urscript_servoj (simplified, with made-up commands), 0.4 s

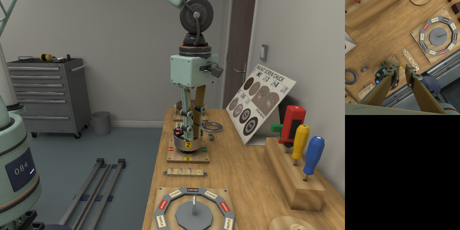R joints 2 35 107 1 39 41, 765 -23 123, 0 1 -100, -69 -72 -1, 23. Torso joints 153. Camera 731 -645 432, -4 93 -38, 100 5 0
servoj([0.0354, 0.6033, 1.8611, 0.0123, 0.6757, 0.7222])
rq_move(222)
set_torso([0.153])

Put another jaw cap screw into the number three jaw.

servoj([0.0754, 0.6618, 1.8661, -0.0043, 0.6148, 0.1330])
